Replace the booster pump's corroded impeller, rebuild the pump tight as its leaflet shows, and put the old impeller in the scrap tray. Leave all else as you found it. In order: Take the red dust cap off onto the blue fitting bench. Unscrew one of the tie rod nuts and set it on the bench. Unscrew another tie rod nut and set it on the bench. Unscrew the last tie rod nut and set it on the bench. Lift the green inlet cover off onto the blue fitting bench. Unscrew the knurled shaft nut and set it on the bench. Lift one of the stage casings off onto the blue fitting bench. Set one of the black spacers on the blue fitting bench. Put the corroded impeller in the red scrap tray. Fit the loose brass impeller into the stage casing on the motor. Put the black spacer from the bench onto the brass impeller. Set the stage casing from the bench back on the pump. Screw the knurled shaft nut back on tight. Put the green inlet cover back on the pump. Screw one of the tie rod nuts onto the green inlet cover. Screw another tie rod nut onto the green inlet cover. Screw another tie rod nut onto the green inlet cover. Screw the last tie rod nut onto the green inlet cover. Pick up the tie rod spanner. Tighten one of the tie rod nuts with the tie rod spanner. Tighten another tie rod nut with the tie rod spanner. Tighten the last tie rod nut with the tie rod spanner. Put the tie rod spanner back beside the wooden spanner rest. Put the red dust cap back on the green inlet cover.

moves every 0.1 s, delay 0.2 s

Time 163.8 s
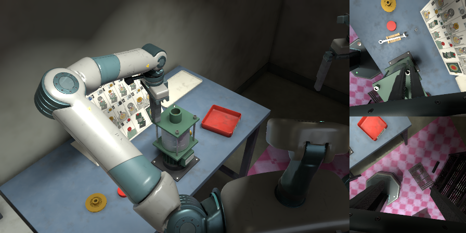C544 R635671464500600501599500515128e701630416 L481708462500600501451500587021e431624395

L499501498500505500500
L500501499500525500500
L500501499500549500500
L500501499500570500500
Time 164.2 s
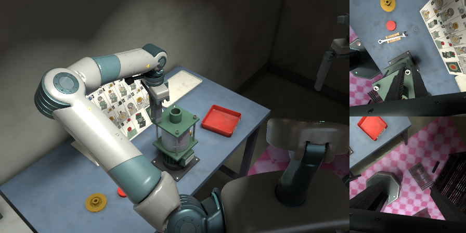C544 R635671464500600501599500515128e701630416 L481708462500600501453499588021e430624395

L500500499500580500500e489522506
L499501499500584501500
L500500499500586501500
L500500499500586501500e491520506
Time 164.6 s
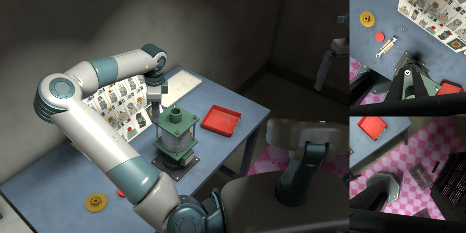C544 R635671464500600501599500515128e701630416 L481708462500600500529500596021e427631397

L500501499500586500500
L499501499500585500500e492518505
L500501499500584500500
L499501499500583500500
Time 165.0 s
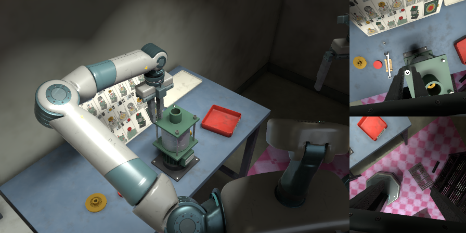C544 R635671464500600501599500515128e701630416 L481708462500600500588500547021e424637399

L500501499500583500500e495516505
L500501499500583500500
L500500499500583500500
L500500499501582500500e496515505
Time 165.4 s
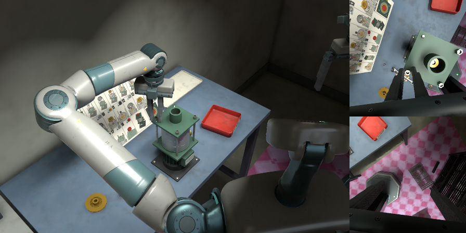C544 R635671464500600501599500515128e701630416 L481709462500600500593500463021e422642401

L500500499501582500500
L500501499501582501500
L500501499500582501500e498512505
L500501499500583501500
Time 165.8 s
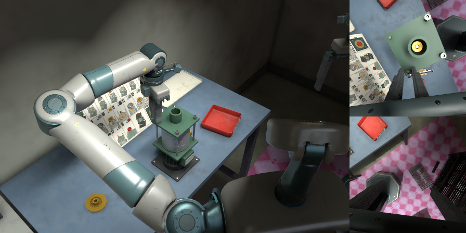C544 R635671464500600501599500515128e701630416 L481708462500600501523501403021e421647402

L500501499500583501500
L500501499500583501500e498513505
L500501498500582501500
L500501499500579501500
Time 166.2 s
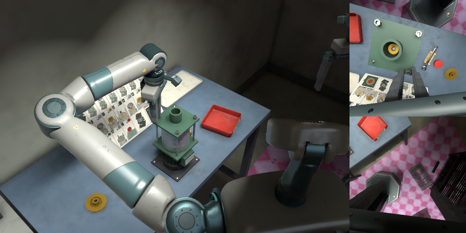C544 R635671464500600501599500515128e701630416 L481708462500600501441501419021e420651403

L500500499500573501500e499510504
L500500499500560500479
L500500499500540500500
hold
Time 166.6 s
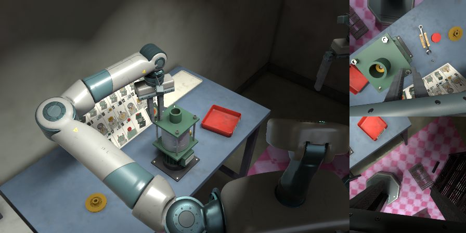C544 R635671464500600501599500515128e701630416 L481708462500600501401500483013e420655405

hold
L500501499500494500500
L500501499500470500500
L500501499500446500500e502490498
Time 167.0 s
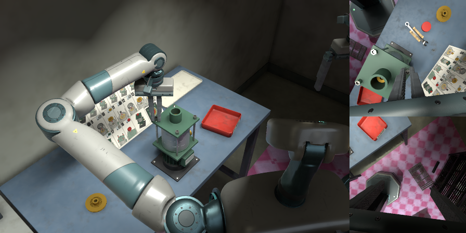C544 R635671464500600501599500515128e701630416 L481708462500600501400500502012e419656405

L500501499500430500500
L500500499500422500500e503485496
L501500499500419499500
L501500499500418499500e503485495
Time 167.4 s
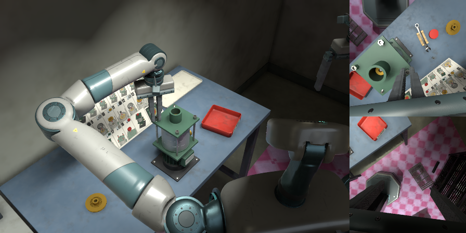C544 R635671464500600501599500515128e701630416 L481708462500600501412500452012e420653404

L501500499500418499500
L501500499500418499500
L501501499500418499500e503485495
L501501499500418499500
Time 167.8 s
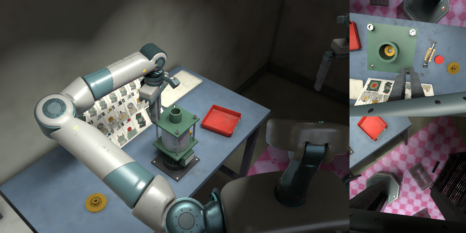C544 R635671464500600501599500515128e701630416 L481708462499600500488500401012e421649403

L501501500501418499500
L501501500501417499500e504484495
L501501500501417499500
L501501500501417499500
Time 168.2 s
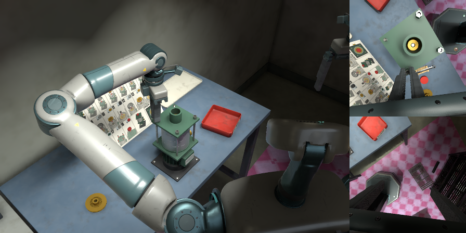C544 R635671464500600501599500515128e701630416 L481708461500600500559500419012e422644401

L501501500501418499500e505483494
L501501500501418499500
L501501500501417499500
L500501500501416500500e508481494
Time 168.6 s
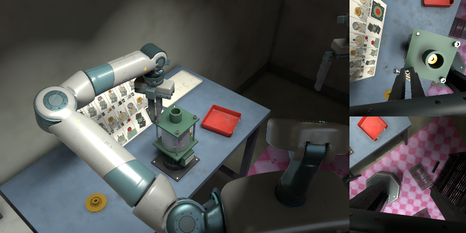C544 R635671464500600501599500515128e701630416 L481708461500600500600500491012e423639400

L500501500500415500500
L500501500500414500500e511477494
L500501500500413500500
L500501500501413500500
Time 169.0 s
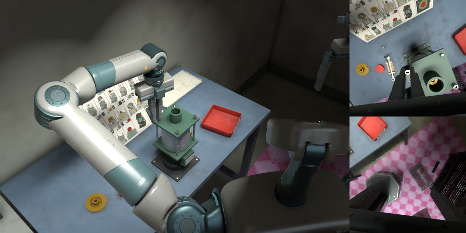C544 R635671464500600501599500515128e701630416 L481708461500600500563500578012e426634398

L500501500501418500500e512477494
L500501500501426500500
L500501500500443500500
L500501499500464500500
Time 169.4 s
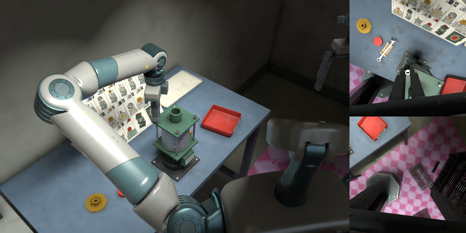C544 R635671464500600501599500515128e701630416 L481708462500600500481500598012e429627396

hold
hold
hold
hold
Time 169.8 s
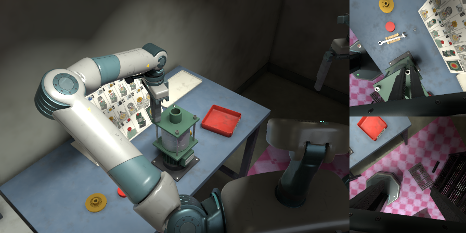C544 R635671464500600501599500515128e701630416 L481708462500600500452500588012e431624396

hold
L500501499500500500510
L500501499500500500509
hold
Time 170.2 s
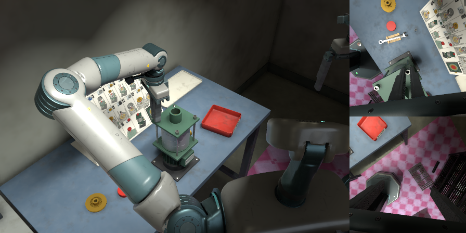C544 R635671464500600501599500515128e701630416 L481708462500600500452500588022e431624396

hold
L500500499501513500500
L500500499501537500500
L500500499500561500500e490517503
L500501499500576500500
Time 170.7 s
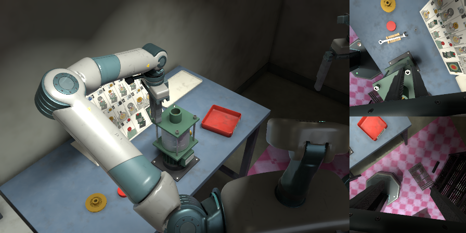C544 R635671464500600501599500515128e701630416 L481708462500600501461499592021e430625396

L499501499500583500500
L500501499500585500500e489521506
L500501499500586500500
L499500499500586501500
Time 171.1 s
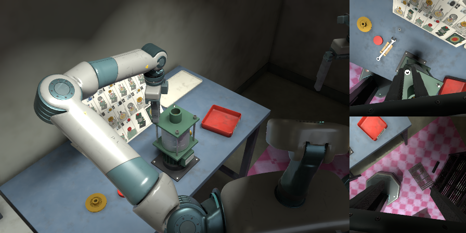C544 R635671464500600501599500515128e701630416 L481708462500600500530500595021e426632397

L500500499500586501500e493518506
L500501499500585501500
L500501499500583500500
L500501499500583500500e494517505
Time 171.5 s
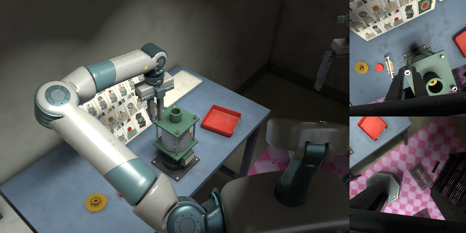C544 R635671464500600501599500515128e701630416 L481708462500600500596500526021e424638399

L499501499500582500500
L500501499500582500500
L500500499500582500500e496514505
L500501499500582500500
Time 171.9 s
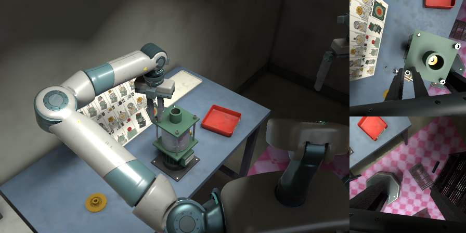C544 R635671464500600501599500515128e701630416 L481708462500600500583500444021e422643401

L500500499500583500500
L500501499500583500500e497513504
L500501499500583501500
L500501499500582501500
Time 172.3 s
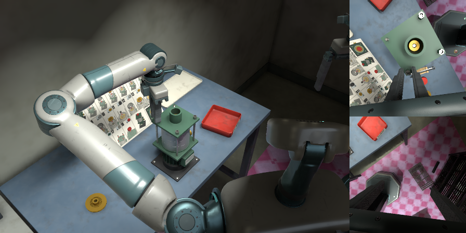C544 R635671464500600501599500515128e701630416 L481708462500600500523500403021e421648402

L500501499500582501500e498513505
L500500499500582501500
L500501499500582500500
L500500499500577500500e499511504
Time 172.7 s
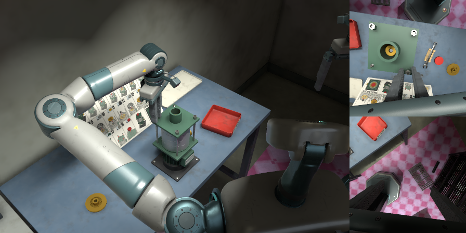C544 R635671464500600501599500515128e701630416 L481708462500600500442500419021e420652404

L500501499500568500479
L500500499500549501500
L500500499500530501500
hold
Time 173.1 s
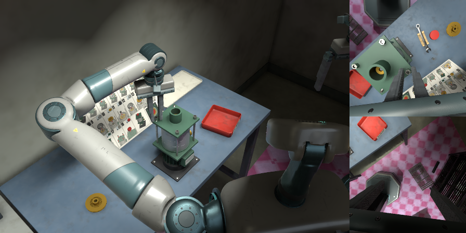C544 R635671464500600501599500515128e701630416 L481708462500600500401500484014e420655405

L500501499500504500500
L500501499500482500500
L500500499500457500500e501492498
L500500499500435500500
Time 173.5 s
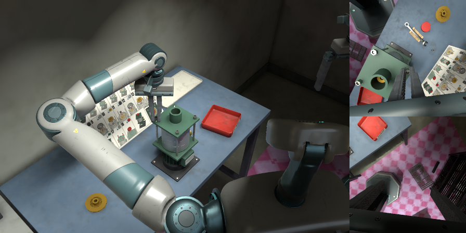C544 R635671464500600501599500515128e701630416 L481708462500600500400500501012e420656405

L500500499500423499500e502486495
L500500499500418499500
L501500499500417499500
L501500499500416500500e503485496
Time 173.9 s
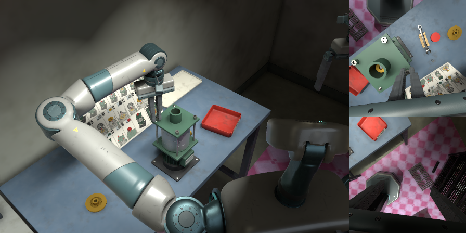C544 R635671464500600501599500515128e701630416 L481708462500600500425500434012e420652404

L501500499501416500500
L501500499501416500500e503483494
L501500499501416499500
L501500499500416499500e504483494
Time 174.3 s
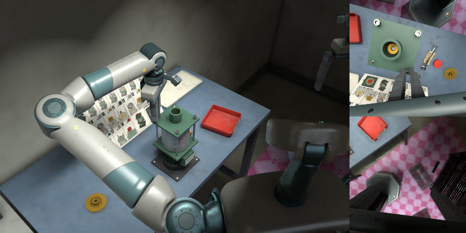C544 R635671464500600501599500515128e701630416 L481708462500600500491500400012e421648402

L501500500500416499500
L501500500500416499500
L501500500501416499500e505484495
L501500500501416500500
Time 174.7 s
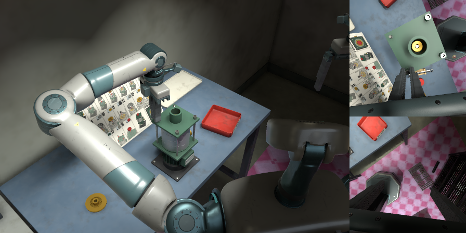C544 R635671464500600501599500515128e701630416 L481708461500600500578500437012e422643401

L501500500501416500500e506481494
L500500500501415500500
L500500500501415499500e508480494
L500500500501416499500
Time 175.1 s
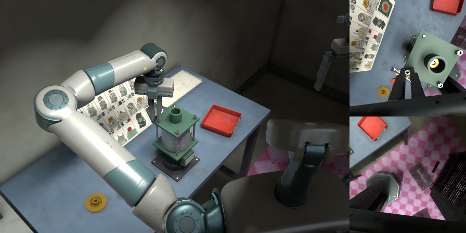C544 R635671464500600501599500515128e701630416 L481708461500600500598500519012e424638399

L500500500501417499500
L500500500500431500500
L500500500500448500500e507486497
L500500500500469500500
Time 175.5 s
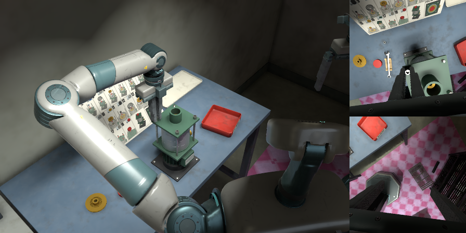C544 R635671464500600501599500515128e701630416 L481708461500600500558500582012e426633398

L500499499
L500497499
L500495499
L500495499
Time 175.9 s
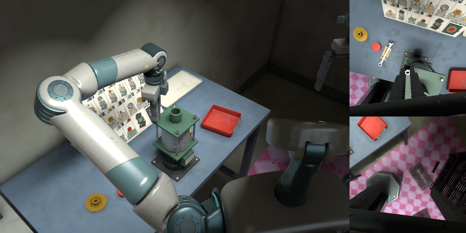C544 R635671464500600501599500515128e701630416 L481708462500600500526500597012e427631397

hold
hold
hold
hold
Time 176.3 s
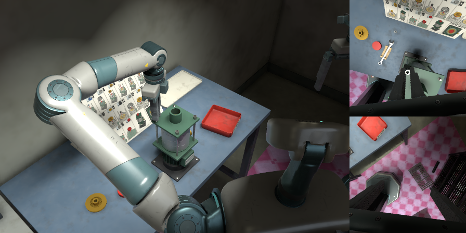C544 R635671464500600501599500515128e701630416 L481706462500600500525500597012e427630397

L492487496500517500500
L481476492500535500500
L462475484500553500500
L445485477500561500500e465526464
L434503473500565501500e460536459
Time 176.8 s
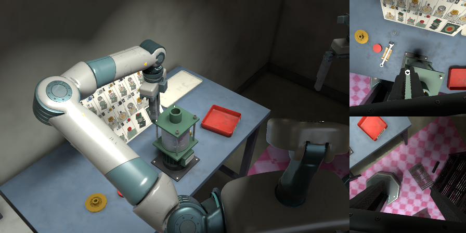C544 R635671464500600501599500515128e701630416 L479702461500600500543500590012e424632393

L431519473500567501500e460543458
L438538475500568501500e464549463
L448554479500569501500e469551469
L460568484500570501500e475549476
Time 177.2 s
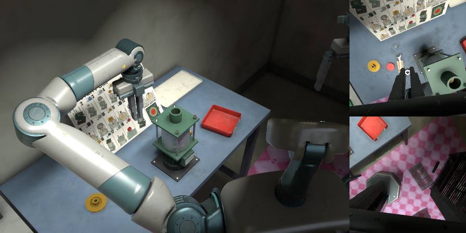C544 R635671464500600501599500515128e701630416 L460702453501600501590499544012e412644381

L471577488500571501500e480545482
L477581490500571501500e484542486
L481583492501571501500e487540489
L483584492501571500500e490538492
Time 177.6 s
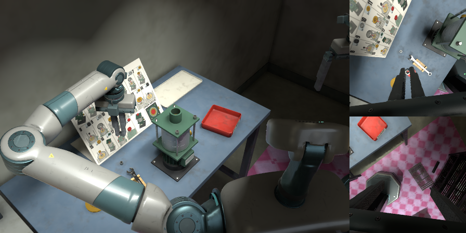C544 R635671464500600501599500515128e701630416 L447722449500600500596500474012e405658375

L484584492501571500500e492534493
L485583493501571500500
L487581494501571500500
L491572496501562500500
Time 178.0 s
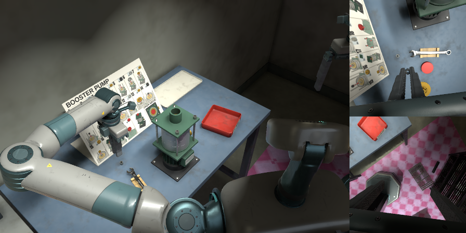C544 R635671464500600501599500515128e701630416 L442750447500600500546500411012e402669373

L495561497501550500500
L498542498501533501500e500519506
hold
L500510499
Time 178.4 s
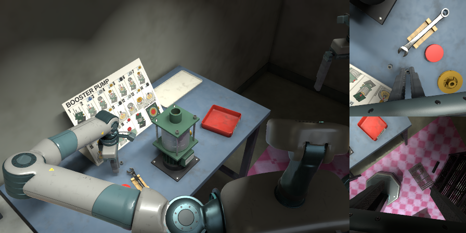C544 R635671464500600501599500515128e701630416 L439769446501600500494500400012e402676374

L500504499500503500500
hold
hold
hold
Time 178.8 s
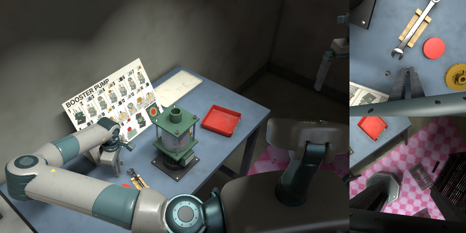C544 R635671464500600501599500515128e701629416 L439772446500600501483501401012e401678374

L500502499500500500512
hold
hold
hold
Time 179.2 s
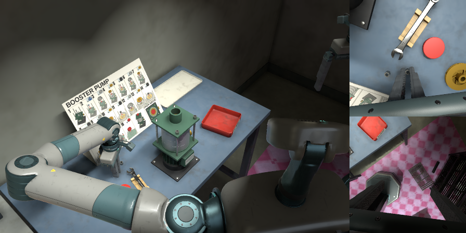C544 R635671464500600501599500515128e701630416 L439773446500600500482500402024e402678374

hold
hold
L501488499500503500500
L503474499500509500500
L510456499500517500500
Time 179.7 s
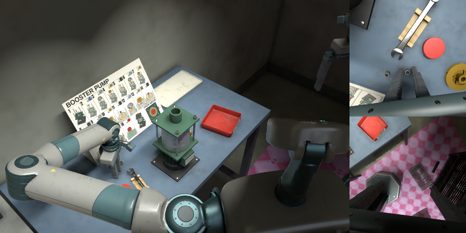C544 R635671464500600501599500515128e701629416 L439771446500600500481500402024e402678374

L520443499500524500500
L530435498500529500500
L538431498500531501500e507472512
L542430498500533501500e509469516
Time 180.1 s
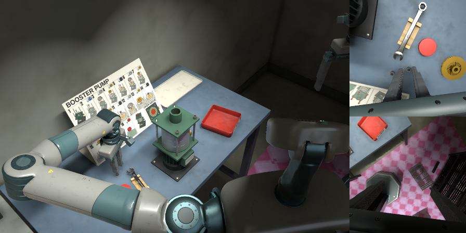C544 R635671464500600501599500515128e701629416 L445755446500600501459501409024e402674373

L545429498500533501500e512465520
L545429497499533500500e514464522
L545429497499533500500e516462523
L546430497499533500500e518461524
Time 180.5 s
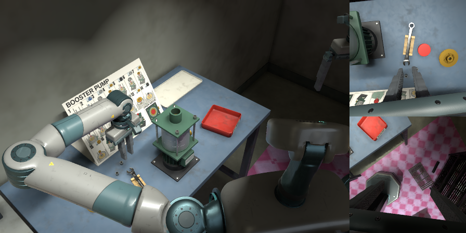C544 R635671464500600501599500515128e701630416 L456736446500600501434501425024e404665378

L546430497499533500500e521460525
L547431498500533500500e523460525
L548432497499533500500e526459526
L554439497500533500500e530460530
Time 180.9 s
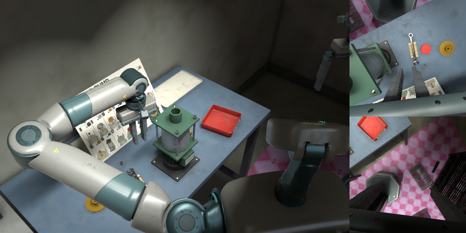C544 R635671464500600501599500515128e701630416 L470715445500600501412500452024e410653385

L560449497499533500500e534462534
L566469498500533500500e536469539
L566491498499532500500e536479542
L552513498500530500500e526494536
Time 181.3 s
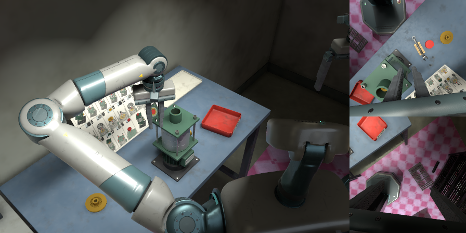C544 R635671464500600501599500515128e701630416 L487698445500600501401500485024e419641395

L534526498500527499500e515507527
L516525498500519499500e505510515
hold
hold
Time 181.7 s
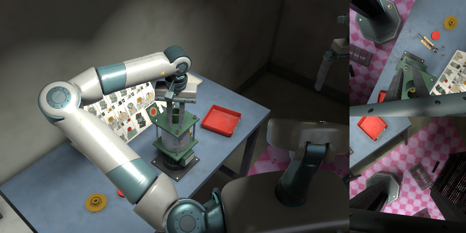C544 R635671464500600501599500515128e701630416 L500702445499600500401499514024e426640404

hold
hold
hold
L500508500
L500514501
